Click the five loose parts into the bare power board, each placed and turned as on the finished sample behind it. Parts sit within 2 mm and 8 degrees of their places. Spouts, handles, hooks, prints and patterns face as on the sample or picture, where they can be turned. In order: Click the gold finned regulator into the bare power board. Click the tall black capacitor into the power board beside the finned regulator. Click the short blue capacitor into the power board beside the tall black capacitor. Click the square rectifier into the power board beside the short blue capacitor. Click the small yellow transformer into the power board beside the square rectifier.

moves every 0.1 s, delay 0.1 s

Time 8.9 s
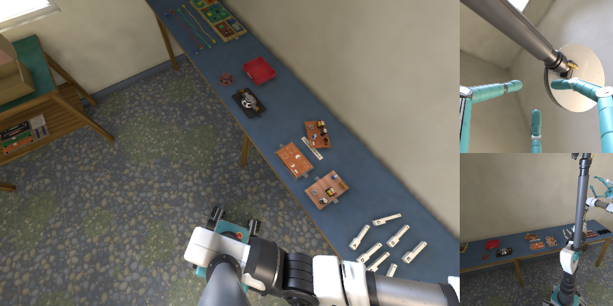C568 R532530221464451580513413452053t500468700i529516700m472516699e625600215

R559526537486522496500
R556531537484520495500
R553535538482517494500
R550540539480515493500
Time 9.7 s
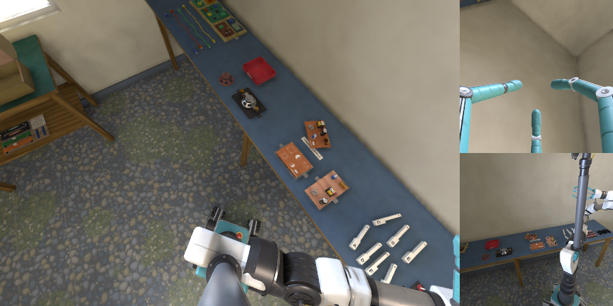C568 R571559248494493600486401492053t500468700i529516700m472516699e634625205

R535556535473504488500e501537472
R534558533472502487500
R533560531472499487500
R532562528472496486500
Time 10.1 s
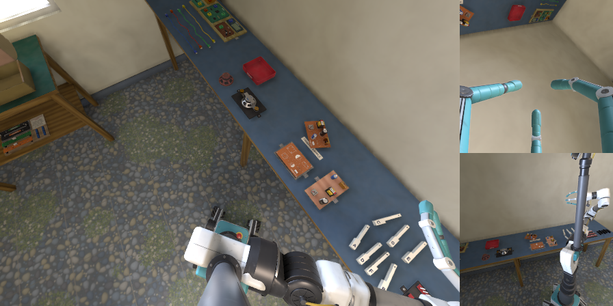C568 R585582261501526597471408525053t500468700i529516700m472516699e635637197

R532563526473493485500
R532564523474490485500
R532566522476487485500
R533567520478483486500
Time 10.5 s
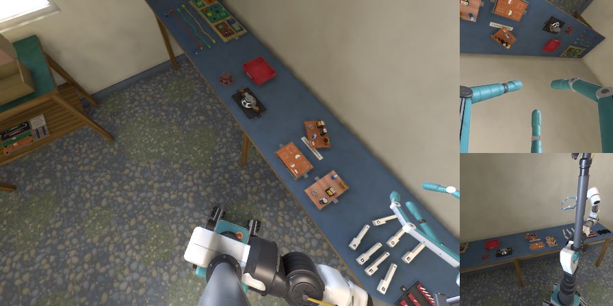C568 R597608269499556583453427549053t500468700i529516700m472516699e632646186

R534568517481481486500
R534569516484479487500e482515466
R533570515487477488500e484514472
R532571515489475488500e486510477
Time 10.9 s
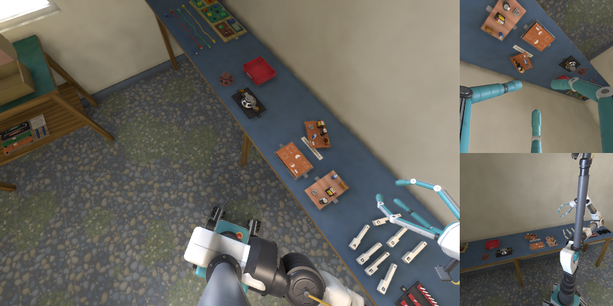C568 R610634275492575566430448550053t500468700i529516700m472516699e626651173

R531572516491475488500e489508482
R529572517493474487500e493505489
R527572518494474487500
R526572520495473486500
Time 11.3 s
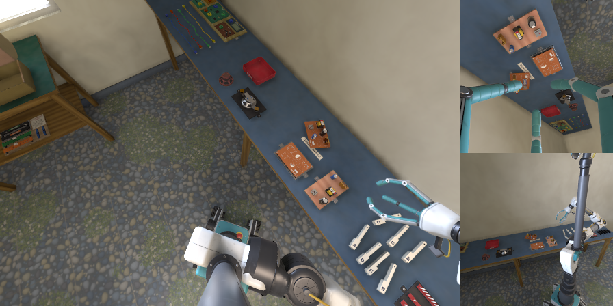C568 R621661280483583553411464529053t500468700i529516700m472516699e623653168

R526572522495473485500
R525572524494472484500
R523572526493472484500
R521571529491472484500
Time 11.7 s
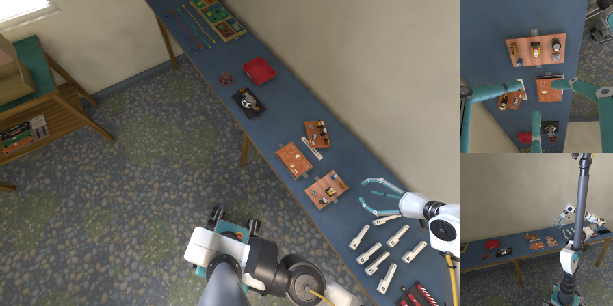C568 R630688287482590540402481498053t500468700i529516700m472516699e625652171

R520570532490472484500
R519567535488473485500
R518564536486474485500
R515554535485479486500
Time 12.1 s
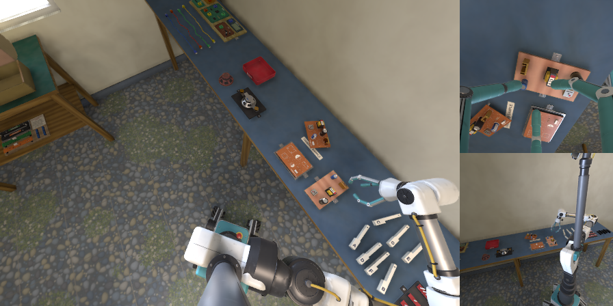C568 R638714297487597522406495466053t500468700i529516700m472516699e633650187

R512543531485483488500
R509528524488489490500e508507551
R506517516491493493500
R503507508
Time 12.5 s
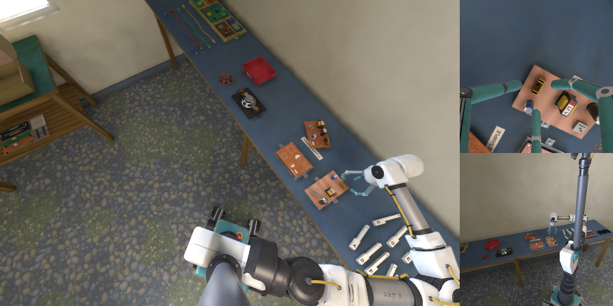C568 R644730306498600502415499447053t500468700i529516700m472516699e638654213

hold
R499499499500500499500
R498498499
hold
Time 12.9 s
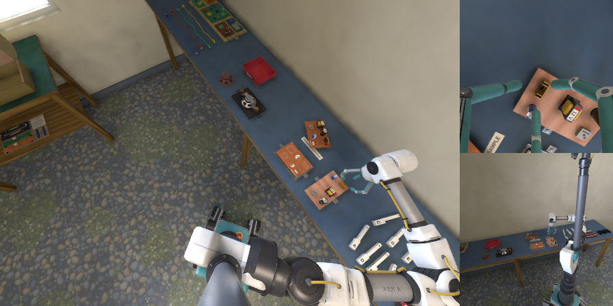C568 R645731307500600500416500446053t500468700i529516700m472516699e639654215

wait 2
R498497499
hold
R498497499
hold
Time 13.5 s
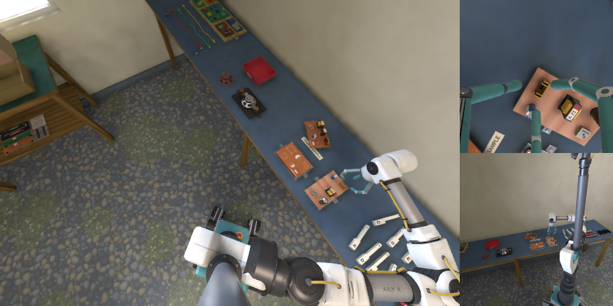C568 R645731307500600500416500446053t500468700i529516700m472516699e639654215

hold
R499503499t500501500i498499500m502499500
R499508499t500506499i493496499m507496499
R499514498t500502500i498499500m502499500
R499518498
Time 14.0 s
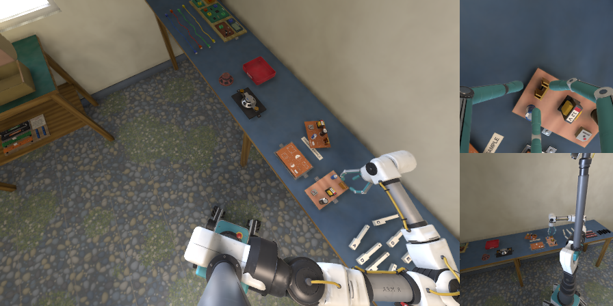C568 R645733307500600500416500446044t500471699i524514699m476514699e639654215

R499518498
R499515499
R498511499
R498508499
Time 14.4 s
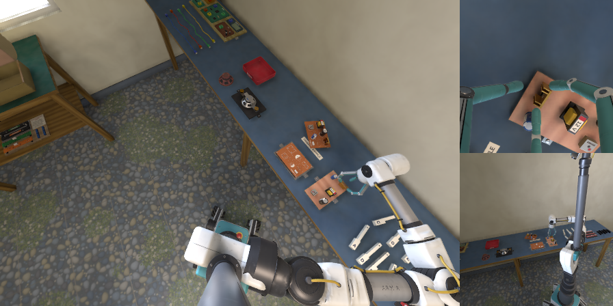C568 R645740306500600500416500446047t500470699i526515699m474515699e638656215

hold
hold
R499499500
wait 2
Rt500505500i496498500m504498500
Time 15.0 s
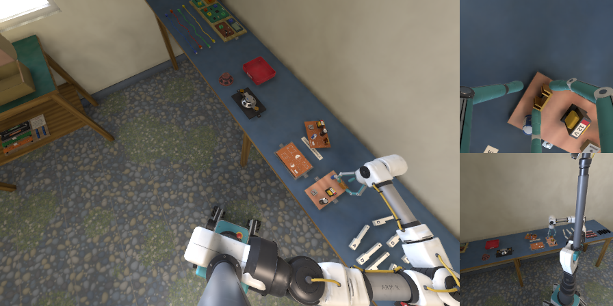C568 R645741306500600500416500446047t500470699i526515699m474515699e638656215

hold
Rt500505500i496498500m504498500
Rt500501500i499500500m501500500
Rt500504498i494497498m506497498
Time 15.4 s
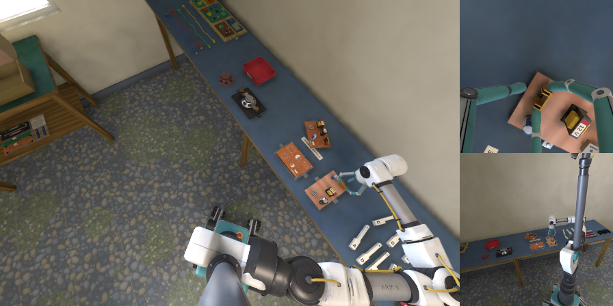C568 R645741306500600500416500446039t500476699i523513700m477513699e638656215

Rt500508498i488494497m511494497
Rt500509498i486492496m514492496
hold
Rt500502499
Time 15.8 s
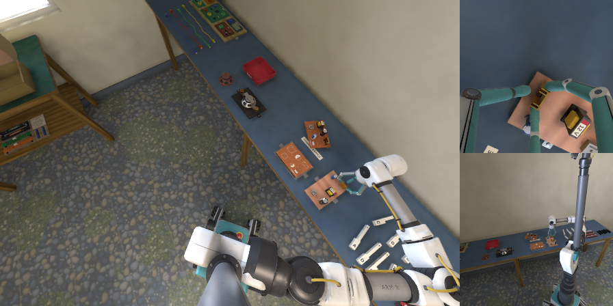C568 R645741306500600500416500446028t500485697i521508699m479508699e639656215

Rt500493503i498504501m503503501
Rt500492503i497504501m503504501
R499497499i496504501m504504501
R499496499
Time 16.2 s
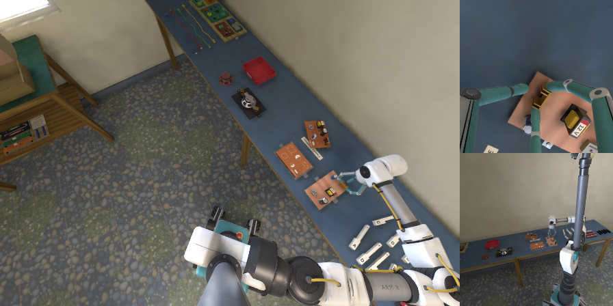C568 R645741306500600500416500446035t500478700i522512700m478512700e639656215

R499493499i495501499m505500499
R498488500i494500499m506499499
R498482500500501500500i494499499
R496478501500505500500i493498498m507499498
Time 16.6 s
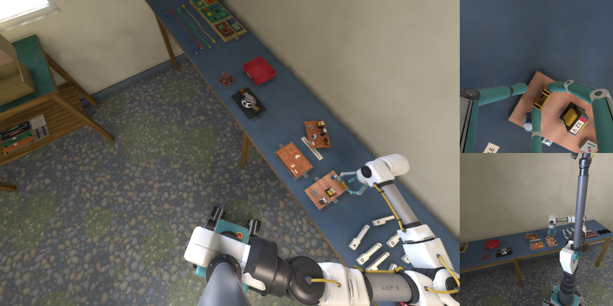C568 R644739306500600500416500446037t500478700i522514701m478513701e638656215

R492476503500513500500m507498498
R486480506500523500500i492497498m508498498
R480486510500534500500i492498498m508498498
R476492513500543500500m509498498
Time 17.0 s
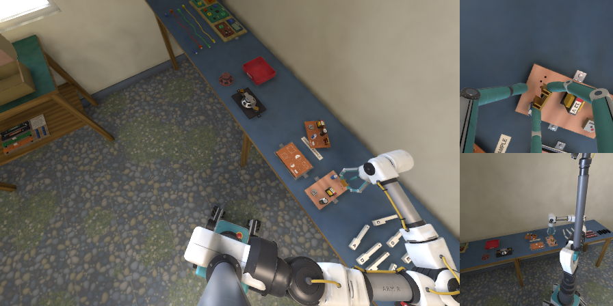C568 R642732308500600500407500463036t500478700i522512700m478513700e639654215

R473496514500548500500i491497497e501499515
R472498514500551500500m509497497
R471498514500552500500i490498497m510497497
R471498514500552500500
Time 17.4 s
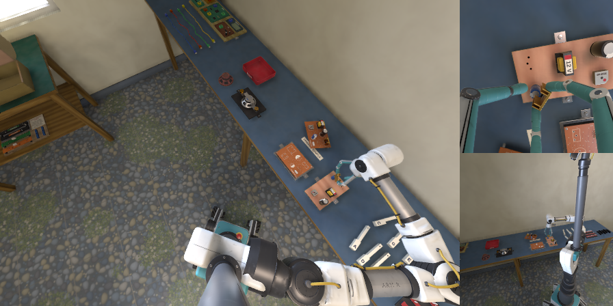C568 R632730312500600500402500521035t500478700i522511700m478511700e639653219

R471498514500552501500m511498498
R472499514500552501500i489498497m511498497
R472499514500553501500m512498497
R471499514500553500500i488499497e498500519
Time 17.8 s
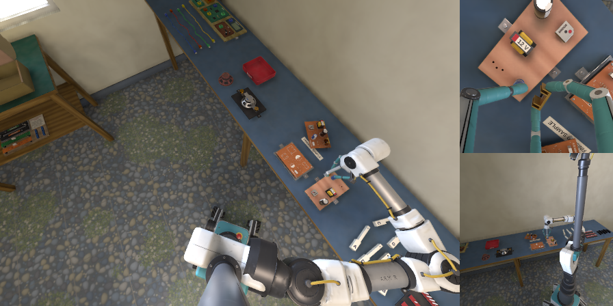C568 R623729317500600500435500576034t500478700i521511699m478511700e638654226

R471498514500552500500
R471498514500552500500i487499497m513498497
R472499514500552500500
R472499515500552500500
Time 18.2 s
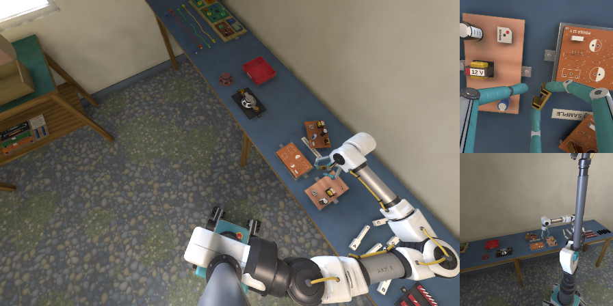C568 R613730323500600500494500600034t500478700i521511699m479511700e638655234

R472499515500552500500i486499497m514498497e496501521
R472499514500551500500
R472500513500550500500m515498497
R475504511500544500500i485498497m515498496
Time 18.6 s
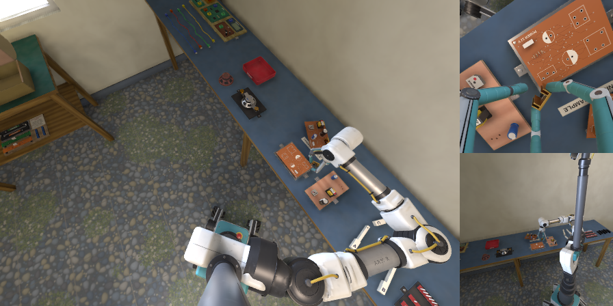C568 R602730329500600499561500580035t500478700i521512700m479511700e636656244

R481509509501535500500m516498496
R487512506501523500500
R493513503501513500500i484498496
R496511500m516498496
